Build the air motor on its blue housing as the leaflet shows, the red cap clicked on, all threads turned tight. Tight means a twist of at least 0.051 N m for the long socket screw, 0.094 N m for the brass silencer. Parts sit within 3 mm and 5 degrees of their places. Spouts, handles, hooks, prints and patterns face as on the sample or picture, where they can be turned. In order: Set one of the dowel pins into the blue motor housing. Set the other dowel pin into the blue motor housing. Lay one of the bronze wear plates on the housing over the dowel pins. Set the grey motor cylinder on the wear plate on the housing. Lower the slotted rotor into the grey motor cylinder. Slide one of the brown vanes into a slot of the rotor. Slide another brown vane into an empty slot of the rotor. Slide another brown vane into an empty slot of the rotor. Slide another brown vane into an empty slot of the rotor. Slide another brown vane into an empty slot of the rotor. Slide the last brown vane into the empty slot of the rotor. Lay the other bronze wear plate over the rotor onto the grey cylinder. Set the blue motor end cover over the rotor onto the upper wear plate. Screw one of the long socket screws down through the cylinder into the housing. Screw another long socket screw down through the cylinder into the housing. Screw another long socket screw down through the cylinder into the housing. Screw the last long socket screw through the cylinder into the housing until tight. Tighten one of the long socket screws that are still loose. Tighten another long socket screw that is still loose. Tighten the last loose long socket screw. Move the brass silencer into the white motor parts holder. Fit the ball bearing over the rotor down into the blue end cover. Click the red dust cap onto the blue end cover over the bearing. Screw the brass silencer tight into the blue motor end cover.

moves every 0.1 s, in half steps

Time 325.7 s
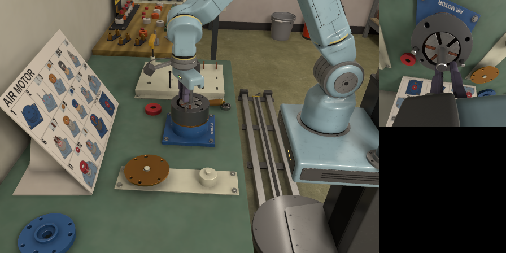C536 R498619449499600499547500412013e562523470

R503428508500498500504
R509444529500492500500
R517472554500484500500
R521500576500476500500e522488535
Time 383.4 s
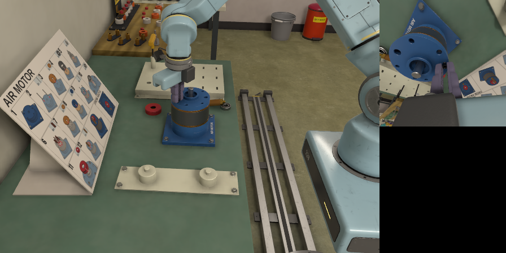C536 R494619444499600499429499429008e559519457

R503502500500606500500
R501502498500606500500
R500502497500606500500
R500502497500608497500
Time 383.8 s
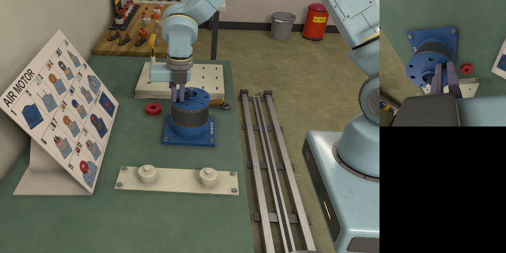C536 R495619443499600499400499503008e557515450

R498502496500610497500
R497502497500614500500
R497502497500618500500
R494502498501618498500
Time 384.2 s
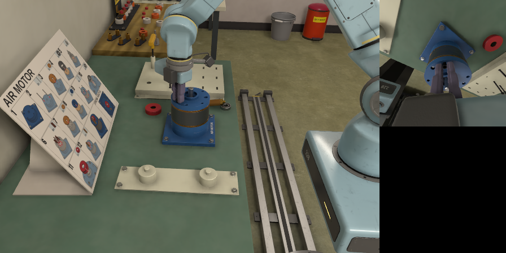C536 R495619442499600498437501577008e554511442

R493502499501616498500
R494502500500616500500
R493502502500618500500
R493502502500618500500
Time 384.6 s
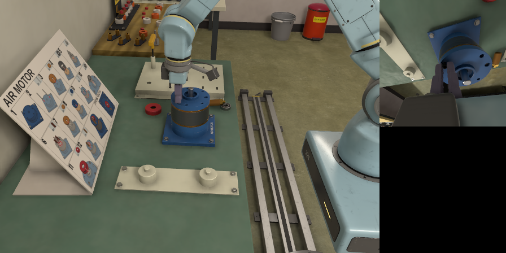C536 R494619442499600499520501598008e550510432

R493502505500616500500
R493502505498616499500
R495502506498616499500
R495502506500616500500
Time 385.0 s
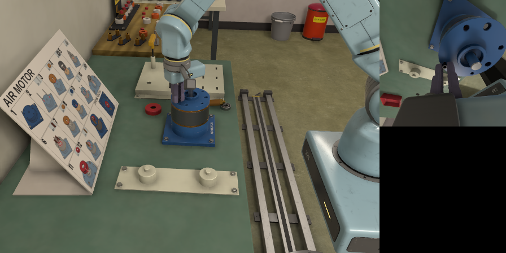C536 R493619442499600499589501546008e547509424

R496502507501616498500
R498502506501618498500
R499502507500618500500e483506467
R499502507500616500500
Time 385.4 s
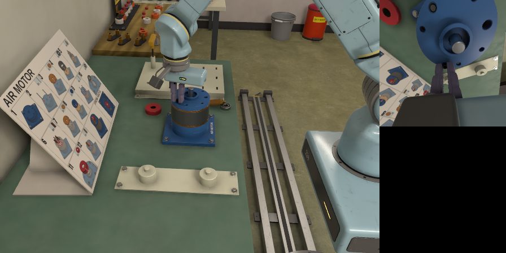C536 R493619443499600499592500460008e543510415

R502502507500614500500
R503502505500618500500
R503504505500616500500
R503504503500616500500
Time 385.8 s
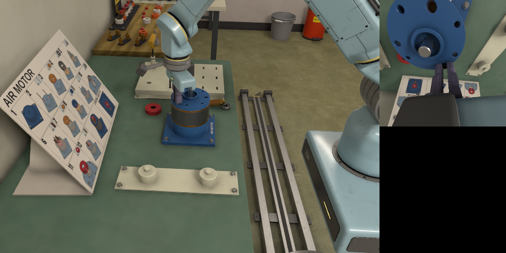C536 R493620444499600499528499404008e539512406

R503504503500616500500
R504504501498616499500e482518460
R503504500498608499500
R503504500500584500500
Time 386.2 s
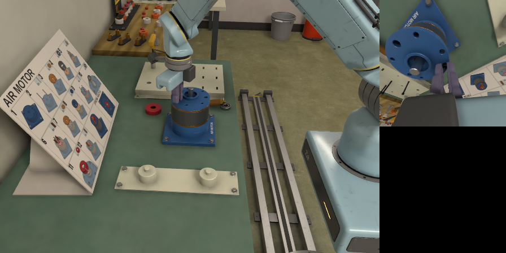C536 R494620444499600499445498416008e535516397

R500504500500556500510
R500502500500526500506
hold
hold
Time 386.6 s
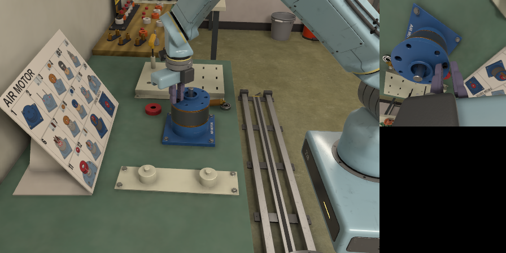C536 R494620444499600499426499433014e533518394

R498502499500500500500
hold
hold
R499500502500476500500
R500500503501446498500
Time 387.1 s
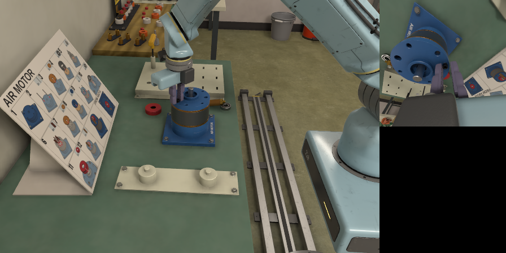C536 R494620444499600499431499428014e533518395

R499498504500418500500
R495498503500396500500
R495498503500388500500
R493498499500386500500e521482550
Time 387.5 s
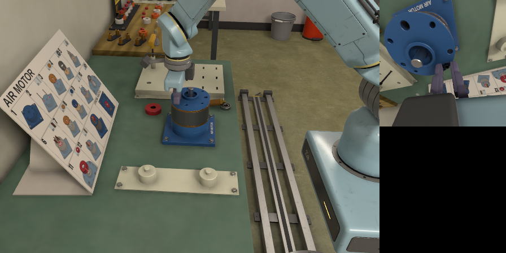C536 R493620445500600500498500400014e537514403

R494498498500386500500
R494498498499386502500
R495500496500388500500
R495500496500386500500
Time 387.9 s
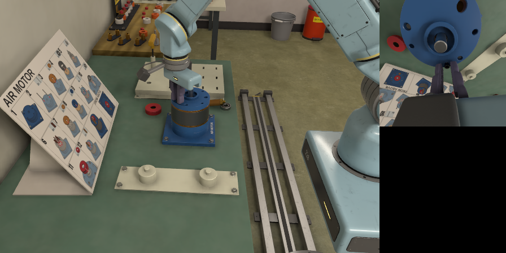C536 R492619444499600500575500434014e541511413

R497500492500386500500
R498500493500386500500
R501500493500386500500
R502500494500384500500
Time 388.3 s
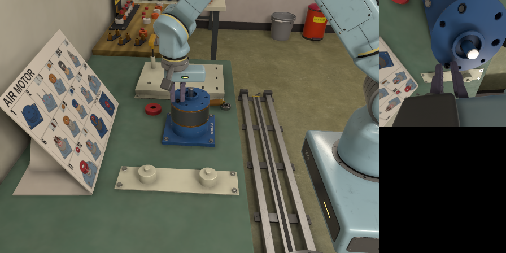C536 R492619443499600499599501516014e545510420

R502500494500386500500
R504500493500388500500
R507500495500386500500e518500540
R507500498500386500500e519502543
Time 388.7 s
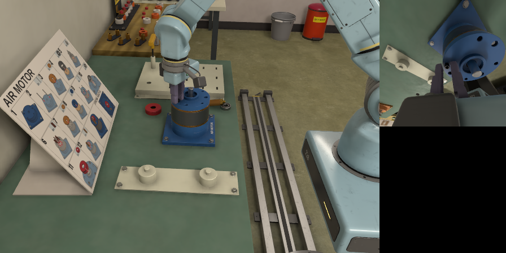C536 R493619441499600499550501587014e548509429

R506500500500386500500
R507500498500386500500
R507500501500386500500
R507500504500388500500
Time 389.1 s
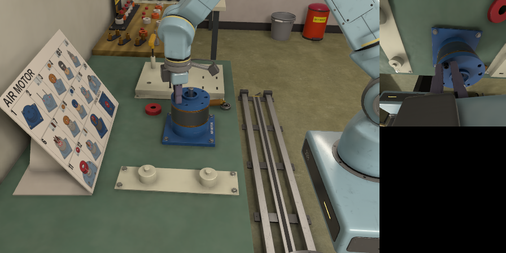C536 R494619441500600499466500594014e552510437

R507500504500384500500
R506500505500384500500
R503500505500388500500
R502502507499392502500e516516543
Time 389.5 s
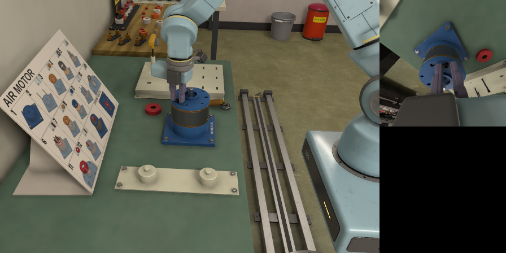C536 R495619442500600500406500534014e555512445

R502500507499394502500
R499500507500394500500
R498500506500394500500
R496502505500394500500e510526543
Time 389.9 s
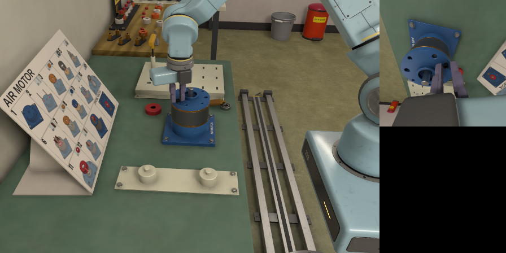C536 R495619444499600500411499454014e558516453

R496502505498396499500e518548568
R493502505498392499500e522572591
R495500503500402500500e519574582
R496498499500422500500e509550548
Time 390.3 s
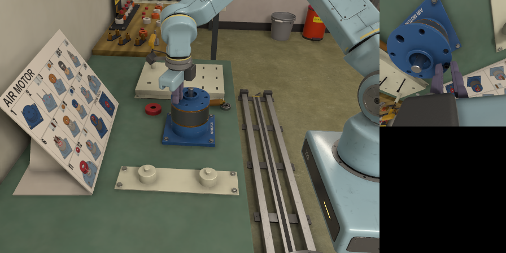C536 R494619445500600499470499405014e562529470

R495500496500450500486
R497502497500476500500
hold
R500500500
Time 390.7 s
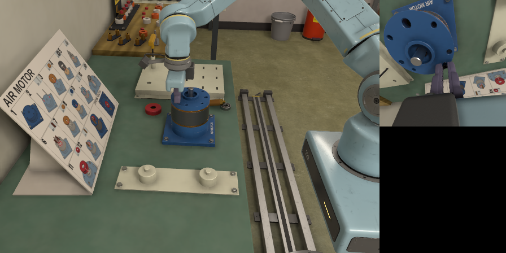C536 R494619444500600499493499400009e562532471

hold
hold
hold
hold
R502502501500524500500
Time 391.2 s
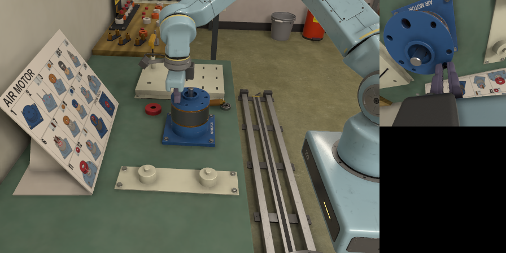C536 R494619444500600499493499400008e562532471

R503502500500550500500
R504502498500578500500e491458461
R505502497501600498500e480426419
R505502497501608498500e475426404
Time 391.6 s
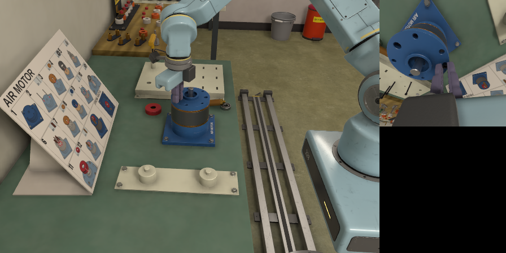C536 R494619444500600499441499419008e560523462

R504500498500608500500
R503500497500606500500
R501500496501608498500
R501500496501606498500
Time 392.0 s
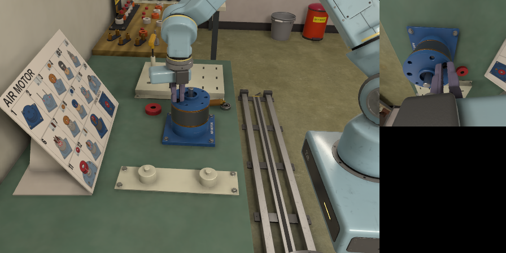C536 R495619443500600499401500488008e557515451

R500500494501610498500
R498500496501612498500
R497500495502610501500
R495500496502610501500
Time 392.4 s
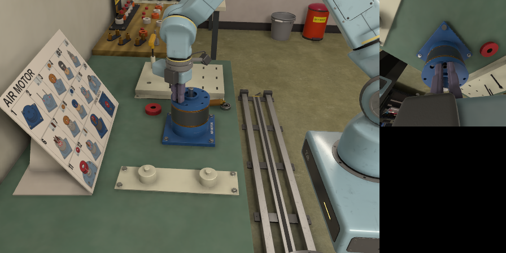C536 R495619442500600499426500567008e554512442

R494500498500610500500
R494500498500610500500
R494500500501610498500
R494500500501612498500
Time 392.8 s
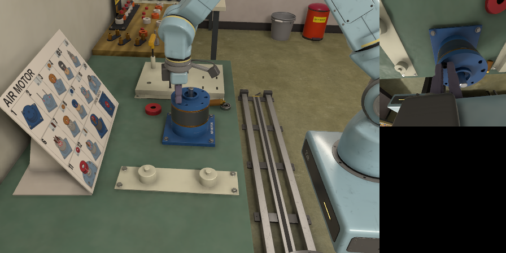C536 R494619442500600499500501600008e551510434

R493500502500612500500
R495500503500610500500
R495500503500610500500
R496500505501612498500
